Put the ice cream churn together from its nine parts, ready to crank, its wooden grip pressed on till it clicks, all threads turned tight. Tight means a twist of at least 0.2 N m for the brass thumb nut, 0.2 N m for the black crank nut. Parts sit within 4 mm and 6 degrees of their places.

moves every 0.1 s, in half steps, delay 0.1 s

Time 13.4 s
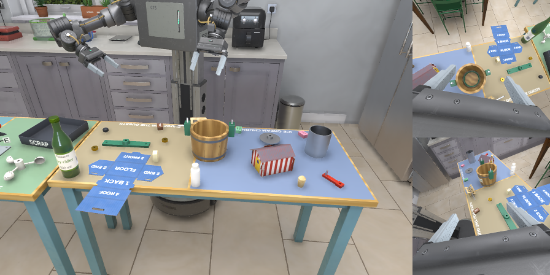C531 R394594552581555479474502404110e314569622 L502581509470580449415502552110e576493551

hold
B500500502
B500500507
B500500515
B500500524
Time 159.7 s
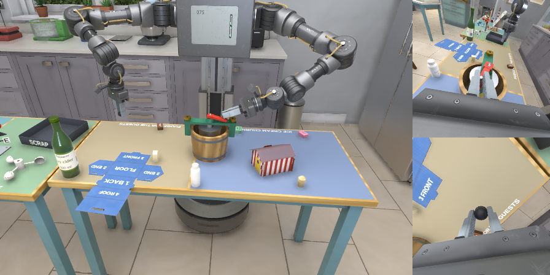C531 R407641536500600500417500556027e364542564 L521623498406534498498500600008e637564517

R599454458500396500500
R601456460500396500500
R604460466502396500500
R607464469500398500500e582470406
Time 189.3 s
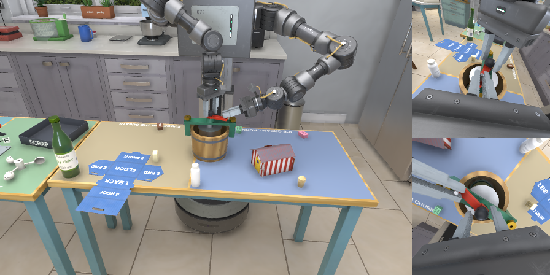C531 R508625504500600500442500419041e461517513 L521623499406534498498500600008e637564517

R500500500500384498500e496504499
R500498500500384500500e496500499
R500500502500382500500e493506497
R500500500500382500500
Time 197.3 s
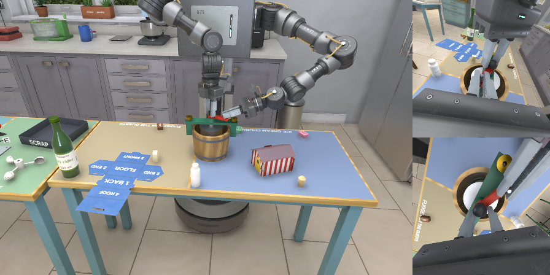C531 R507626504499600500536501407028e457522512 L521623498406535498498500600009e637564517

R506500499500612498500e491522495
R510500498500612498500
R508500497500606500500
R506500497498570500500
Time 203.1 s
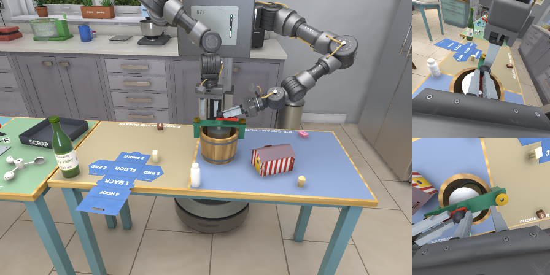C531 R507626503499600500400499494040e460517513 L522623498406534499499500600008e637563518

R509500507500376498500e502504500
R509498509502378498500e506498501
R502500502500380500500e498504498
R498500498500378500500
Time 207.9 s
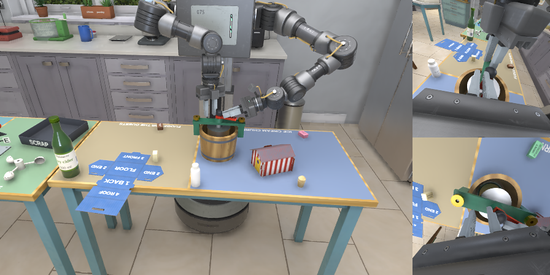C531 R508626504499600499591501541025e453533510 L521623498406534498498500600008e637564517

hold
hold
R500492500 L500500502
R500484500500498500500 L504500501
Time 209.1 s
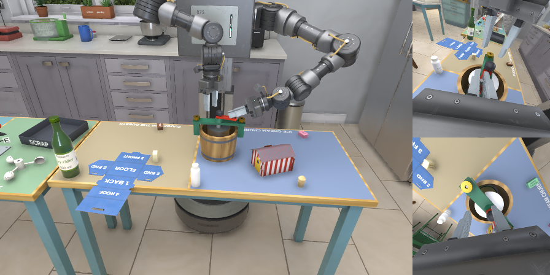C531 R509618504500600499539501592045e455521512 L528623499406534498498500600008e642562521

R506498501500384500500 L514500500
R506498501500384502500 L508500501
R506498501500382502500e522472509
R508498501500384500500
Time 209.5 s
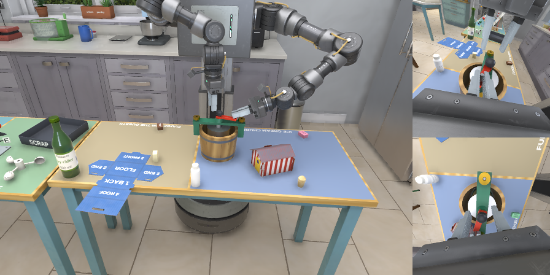C531 R510618504500600499461501592045e459516513 L531623499406534498498500600008e643561523

R508498501500384500500
R508498501500384502500e526472512
R508498499500384502500e528470514
R508498499500384502500e515488506
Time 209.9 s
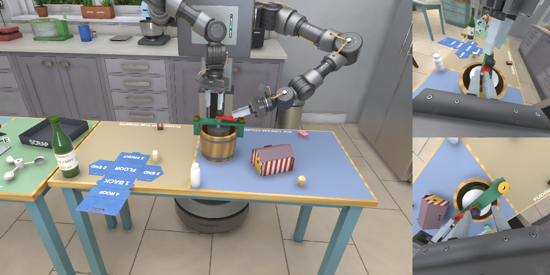C531 R512617504499600499407500536045e464511515 L531623499406534498498500600008e643562522

R508498501500384500500e509494503
R506498501500384500500e502504500
R506498499500382500500
R506498499500382502500e504504499
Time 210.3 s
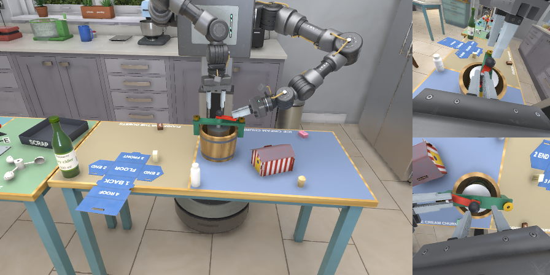C531 R514617504500600499409499458045e465510516 L531623499406534498498500600008e643562523

R508498501500382502500
R509498503502384502500e504504499
R508498501502384500500e504504499
R508498499500384500500e502506498
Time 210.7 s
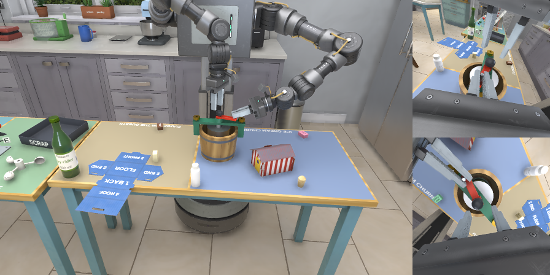C531 R515617504499600499469499405045e466511516 L531623499406534498498500600008e643562522

R506498499500384500500e508500501
R506500501500384502500e506502501
R508498501500392502500
R508498501500402500500e504504499
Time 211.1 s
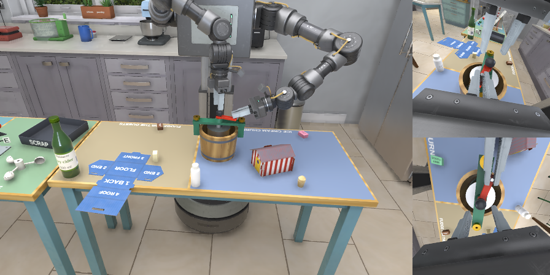C531 R517616504499600499546500411045e468511516 L531623499406534498498500600008e643562522

R504498499500426500500e500506498
R502500500502452500500
R500500500500478500500
R500498500500492500500
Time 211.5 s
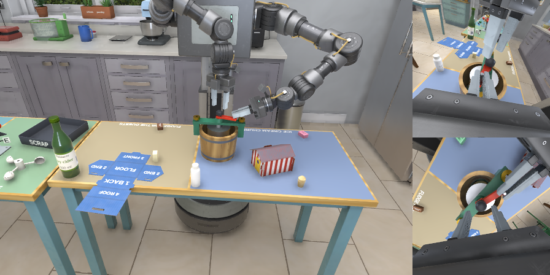C531 R518616503499600500581500441045e468511516 L531623499406534498498500600008e643562522

hold
R500500500
hold
hold
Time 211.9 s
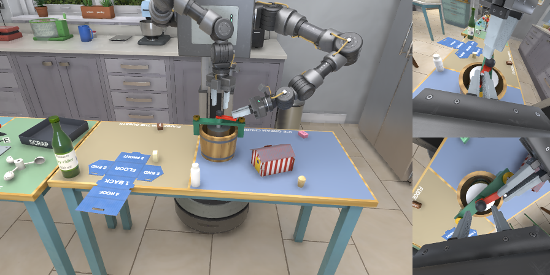C531 R518616503499600499581500442045e468511516 L531623499406534498498500600008e643562523

R500506500
R500514502
R500526502e498530490
R500532502e496542486
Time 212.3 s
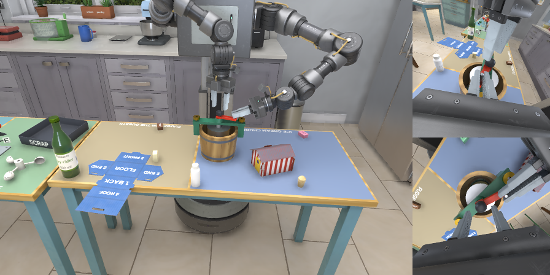C531 R518620504499600499581500442045e468514515 L531623499406534498498500600008e643561523

R498534500e496540488
R498528500
R500520500
R502512502
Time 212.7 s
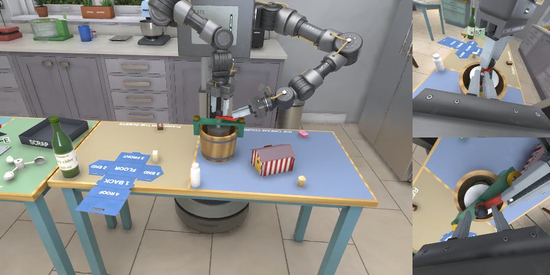C531 R518625504499600500581500442045e468520514 L531623498406534498498500600008e643562522

hold
R498502500
hold
R498500500500500500460
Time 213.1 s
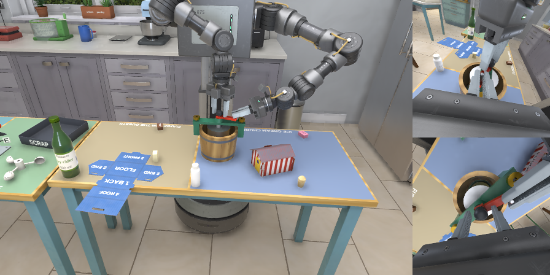C531 R518625504499600499581500442045e468520514 L531623499406534498498500600008e643562523

R500500500500500500460
R500500500500500500460
R500500500500500500466
hold
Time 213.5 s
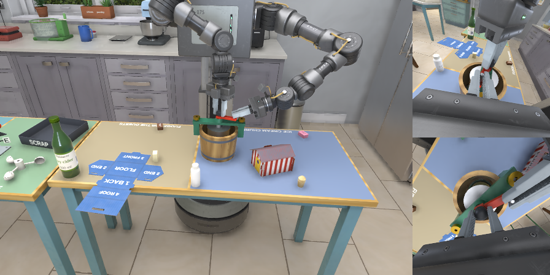C531 R518625504499600500581500442028e468520514 L531623499406534498498500600008e643562522

hold
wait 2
R500500500500512500500
R500500500500524500500
R500500498500536500500
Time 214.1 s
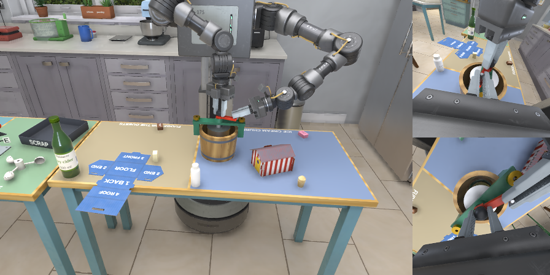C531 R518626504499600500577500437028e468521513 L531623498406534498498500600008e643562522

R500500498500546500500
R500500498500550500500
R500500498500548500500
R500500498500542500500
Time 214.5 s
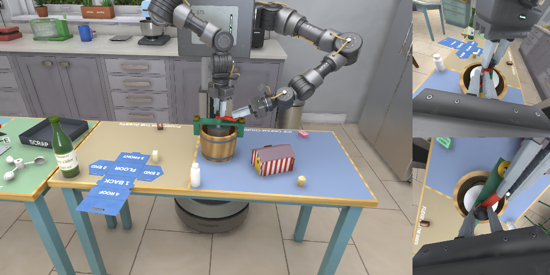C531 R518626504499600500555500416028e467523513 L531623498406534498498500600009e643562522

R500500498500532500500
R500500498500518500500
hold
R500500498500504500500
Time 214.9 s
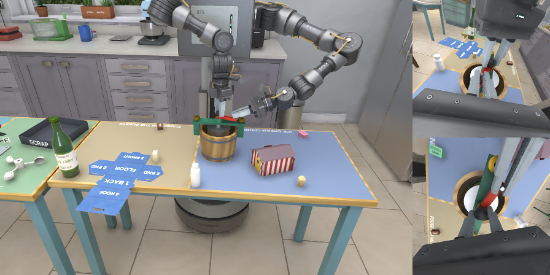C531 R518626504499600500543500410028e466524512 L531623498406534498498500600009e643562522

hold
hold
R500500500500514500500
R500500500500528500500
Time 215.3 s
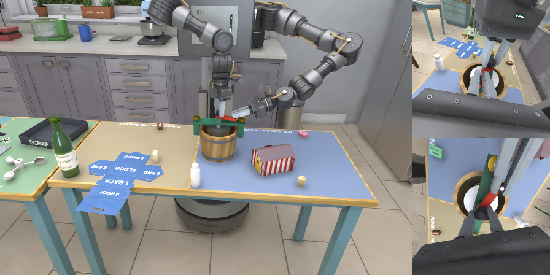C531 R518626504499600500540500408028e466525512 L531623498406534498498500600009e643562522

R500500500500540500500
R500500498500548500500
R500500498500552500500
R500500498500554500500
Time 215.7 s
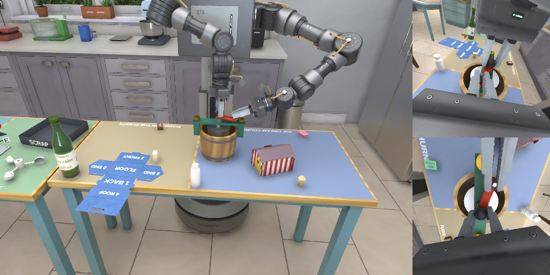C531 R518626504499600500511500401028e465527512 L531623498406534498498500600009e643562522

R500500498500544500500
R500500498500534500500
R500500498500520500500
hold
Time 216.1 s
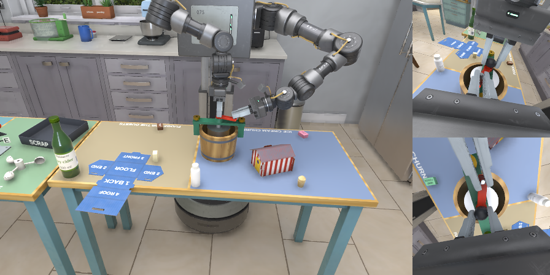C531 R518626504499600500488500401028e464529511 L531623498406534498498500600009e643562522

hold
L501500504500502500521
hold
hold
hold
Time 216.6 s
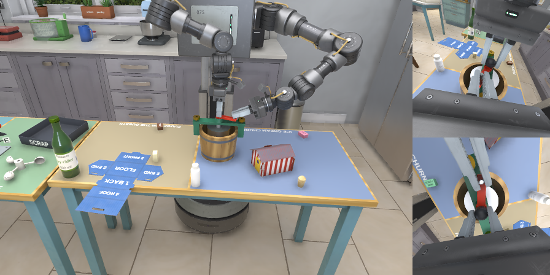C531 R518626504499600500487500401028e464529511 L531623498406534498499500600018e643562522

R502500500
hold
L502498500
L506494499
L510490500
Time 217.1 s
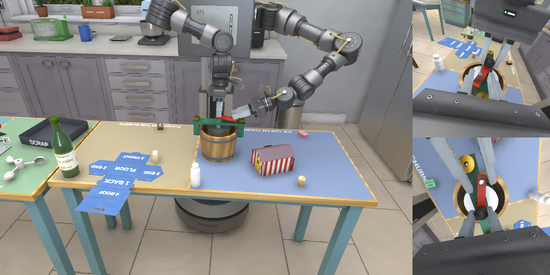C531 R518626504499600500487500401028e464529511 L531623499406534499499500600030e644561523

L520480501
L531470501
L536464500
R502500500500502500500 L535464501
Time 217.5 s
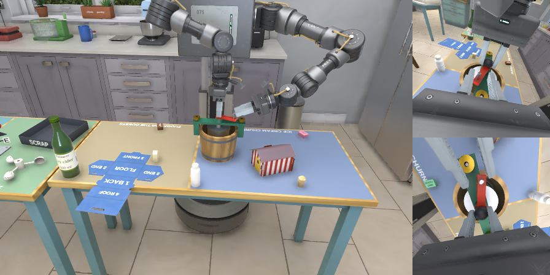C531 R518626504499600500487500401028e464529511 L536618499406534498499501600030e648557526

R502500500500514500500 L526472500
R502500500500528500500 L518482499
R502500500500548500500
R502500500500562500500
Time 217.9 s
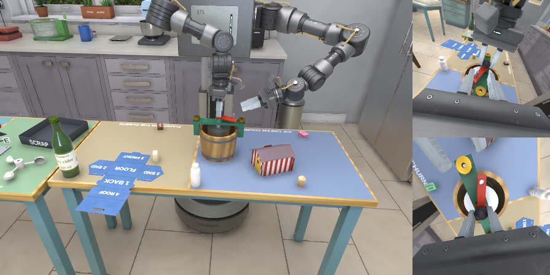C531 R518626504499600500474500403028e464530511 L541613499406534499499500600030e652554530

R502500500500576500500
R502500500500584498500e496508499
R502500498500588498500e498496500
R502500498500588500500
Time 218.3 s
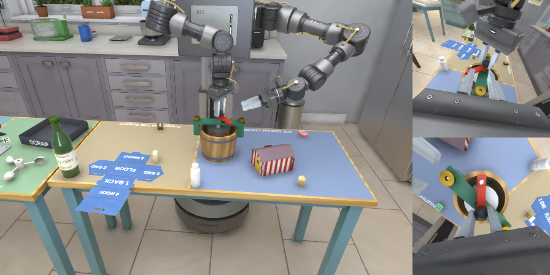C531 R518626504500600500429500430028e463532511 L541613499406534499499500600030e651554529

R502500498500590500500e496506499
R502500498500590498500e494498499
R500500498500590498500
R500500498500588498500e498500500 L500500500
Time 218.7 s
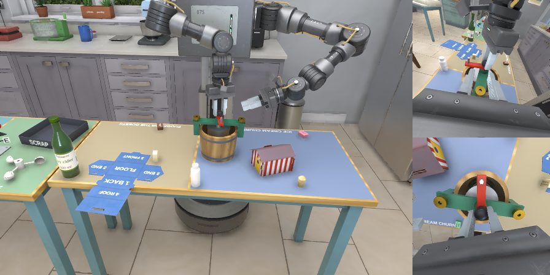C531 R518626504500600500400500491028e462532511 L541613499406534499499500600030e652554529

R502500498500590498500e498496500
R502500498500588498500
R500500498500590498500e498498500
R500500498500588498500
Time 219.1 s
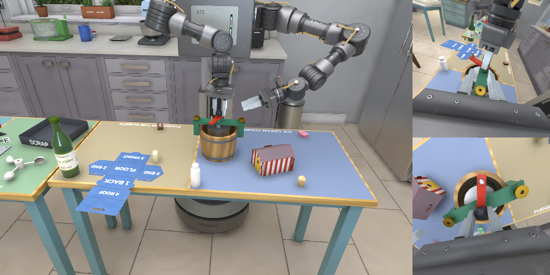C531 R518626504500600500410500544028e462532511 L541613499406534499499500600030e652554530

R500500498500588498500e494502499
R500500498500588498500e498494500
R500500498500580498500
R500500500500572500500
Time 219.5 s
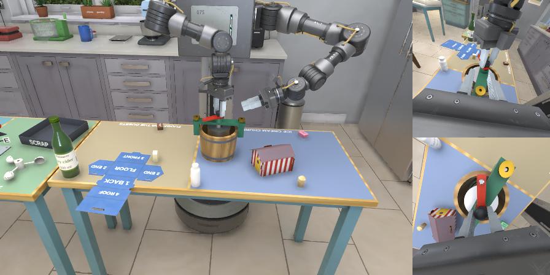C531 R518626504501600500457500590028e462532511 L541613499406534499499500600030e652554530

R500500500500558500500e496506499
R500500500500542500500
R500500500500524500500e500494500
hold
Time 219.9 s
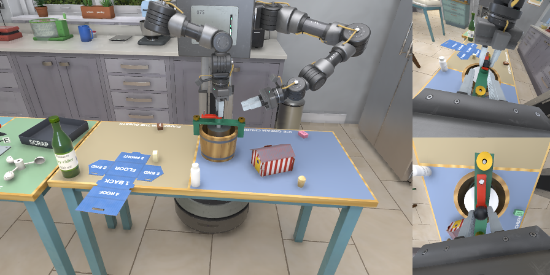C531 R518626504501600500486500599028e462533511 L541613499406534499499500600030e652554530

hold
hold
hold
R500500500498500500514
hold
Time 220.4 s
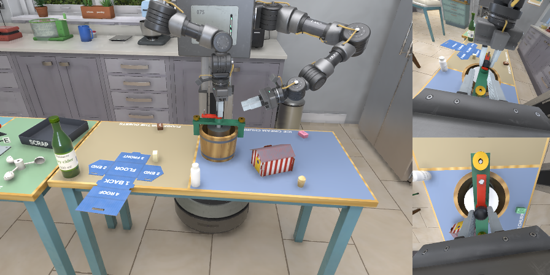C531 R518626504500600500488500599028e462532511 L541613499406534499499500600030e652554530

hold
hold
hold
hold
R498492500 L512504486509494493516
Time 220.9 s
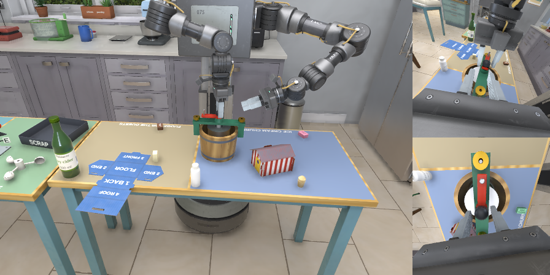C531 R518626504500600499488501599042e462532511 L541613499406534499499500600030e652554530

R496480501500498500500 L528512471518488483500
R489464496498494500500 L549526452530480471500e499464492
R476456488492486503500e487444506 L563542439537474462500
R452454475485474508500e483424511 L572552430540468457500
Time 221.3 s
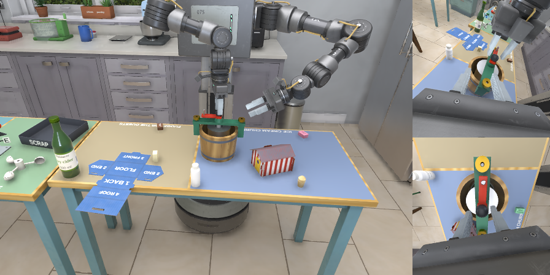C531 R516620503500600497483503599042e460526511 L549618490414551495485484598046e651548528

R430456466480464513500e478424514 L574556428540464455500
R412462457473454518500 L576556429538460456500
R401468451469448521500 L574554430534458458500
R395472448469444521500 L574556432530454459500
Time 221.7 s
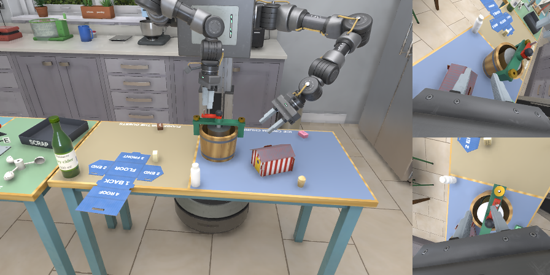C531 R500612494492597478454516587042e453513514 L565630476434575492453468583046e646544522

R395472448469444521500 L572560432528452457500
R397474447467444521500e413480512 L573562434524450458500
R399476447467444521500 L573562434520448458500
R397478447467442521500 L575564436516446459500
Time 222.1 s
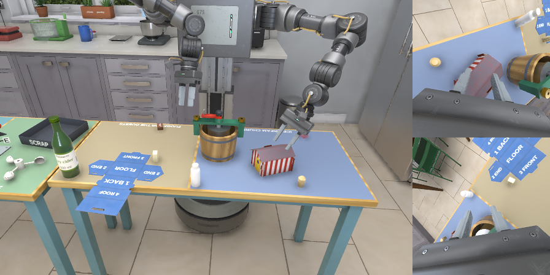C531 R476606482493587451418523553042e436508516 L582643461465593488417476551046e637544514

R399478447467444521500 L569562439512446460500
R401480449467444521500 L562558446508450462500
R405484450469444519500e339540558 L553552451505456467500
R410488455471448519500e332552577 L539538468502468475500
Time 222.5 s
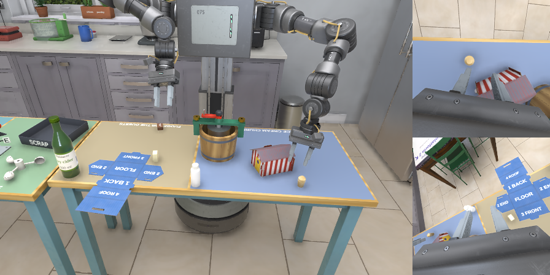C531 R459603473503575434404519518042e407512524 L593653451490599487403493523046e623549506

R415490459471450519500e342566590 L523524480500480484500
R419490462472452516500e354580602 L513514490499490492500
R421490462472452516500
R432492466474458514500
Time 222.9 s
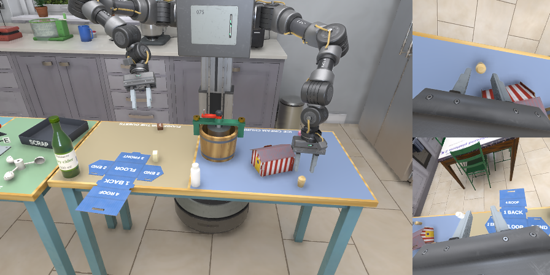C531 R442601465518563425402507483042e379526543 L596656448498599486401500513046e619551503

R452494475481470509500 L500500500500500500500
R475496486489482506500
R495498493 L502502500
R502500498
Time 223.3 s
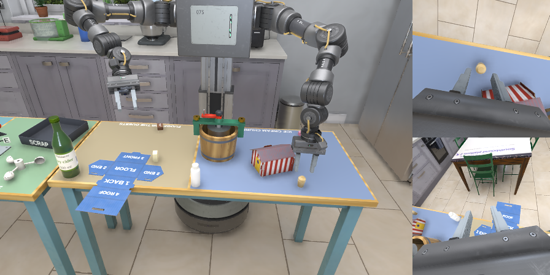C531 R435600462525557422405500469042e372531551 L596656448498599486401500513046e619551503

hold
hold
L498508500
L500520498
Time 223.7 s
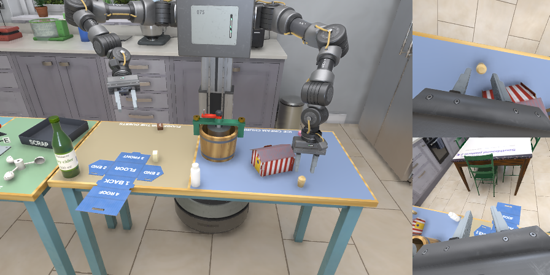C531 R435600462526557422405500469042e372531551 L596657448498599486401500513046e618552503

L501536496
L501544496
L499546496
L499540496
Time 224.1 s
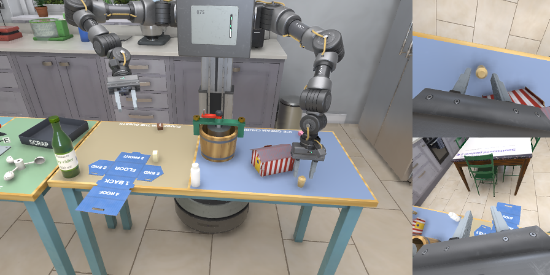C531 R436600462526557422405500469042e372531551 L596665447498599486401500513046e615558503

L500528498
L498516498
L500508500
hold
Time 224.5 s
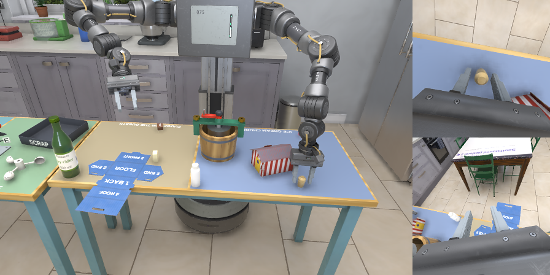C531 R436600462526557422405500469042e372531551 L596669447498599486401500513046e613561503

hold
L500498502500500500460
L500498502500500500460
L502500500500500500460
L502500500500500500468
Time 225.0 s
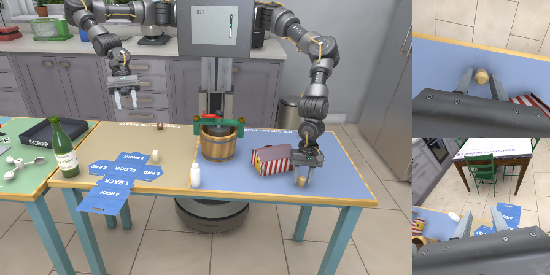C531 R436600462526557422405500469042e372531551 L596669447498599486401500513027e613561503

L500500500
hold
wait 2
L498488502
L493472505
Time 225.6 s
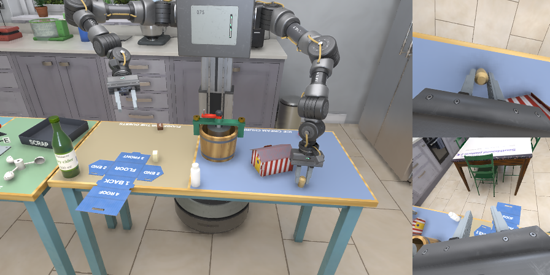C531 R436600462526557422405500469042e372531551 L596669447498599486401500513026e613561503

L483446511
L471426519e522436499
L460414527
L451410534
